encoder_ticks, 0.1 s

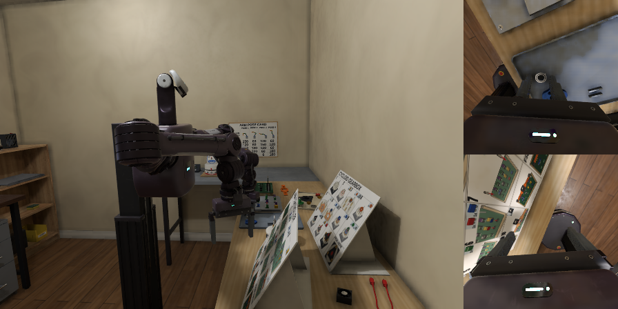R joints 137 71 -133 136 -82 11 -143, 334 -280 164, 0 0 -100, -92 -40 0, 110. L joints 100 65 -124 123 -66 -10 30, 356 268 25, 0 0 -100, 90 -43 0, 36. Torso joints 690. Base. Camera 430 -1085 545, -11 98 -15, 99 11 -3
3611,2859,536,3599,1116,2177,417,110,3187,2783,633,3448,1295,1936,2386,36,690,0,0,2048

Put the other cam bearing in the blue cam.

3611,2859,536,3599,1116,2177,417,110,3175,2778,628,3438,1309,1927,2379,0,691,0,0,2048
